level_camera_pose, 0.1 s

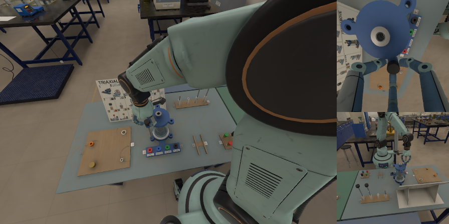R -106 484 280, 0 100 -1, -14 -1 -99, 34, tips 0 -25 146, 21 13 146, -22 13 146. Base. Camera 718, 0 82 57, 100 0 0
R474621320500600499486499401034t500500500i500500500m500500500 B500500500

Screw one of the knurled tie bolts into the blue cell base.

R474621320500600499535499406034
